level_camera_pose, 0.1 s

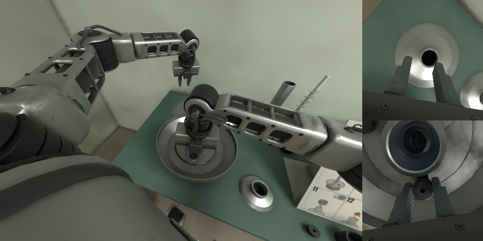R 42 361 206, -1 100 0, 99 1 -15, 27. L 15 304 573, -5 94 34, 99 -1 17, 32. Base. Head 35 45. Camera 494, 0 71 71, 100 0 0
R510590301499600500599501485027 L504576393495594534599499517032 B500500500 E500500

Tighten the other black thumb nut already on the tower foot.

R511590302500600500599500484000
